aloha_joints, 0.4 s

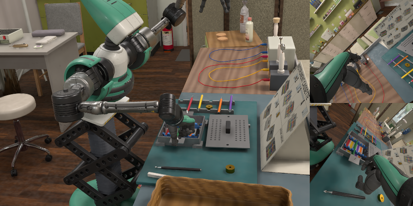R joints 129 73 -113 87 134 -81 -78, 505 -334 87, 1 3 -100, 3 100 3, 9, tips 18 30 106, 18 64 108, 6 43 74, -10 40 66, -21 39 60. L joints 140 56 -68 91 89 -111 35, 480 280 410, 0 0 -100, -100 0 0, 96, tips 15 12 123, 21 -106 124, 4 -106 125, -13 -107 122, -28 -104 102. Torso joints 149. Base. Camera 893 -1366 765, -37 82 -43, 92 38 -8
[2.437, 0.970, -1.184, 1.584, 1.554, -1.929, 0.609, 1.00, 0.015, 0.012, 0.123, 0.021, -0.106, 0.124, 0.004, -0.106, 0.125, -0.013, -0.107, 0.122, -0.028, -0.104, 0.102, 2.249, 1.267, -1.968, 1.526, 2.346, -1.415, -1.361, 0.09, 0.018, 0.030, 0.106, 0.018, 0.064, 0.108, 0.006, 0.043, 0.074, -0.010, 0.040, 0.066, -0.021, 0.039, 0.060, 0.149, 0.000, 0.000, 0.000]

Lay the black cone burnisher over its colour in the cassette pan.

[2.439, 0.970, -1.183, 1.583, 1.555, -1.931, 0.608, 1.00, 0.015, 0.012, 0.123, 0.021, -0.106, 0.124, 0.004, -0.106, 0.125, -0.013, -0.107, 0.122, -0.028, -0.104, 0.102, 2.131, 1.162, -1.966, 1.242, 2.360, -1.586, -1.717, 0.09, 0.018, 0.030, 0.106, 0.018, 0.063, 0.108, 0.006, 0.043, 0.074, -0.010, 0.040, 0.066, -0.021, 0.039, 0.060, 0.148, 0.000, 0.000, 0.000]
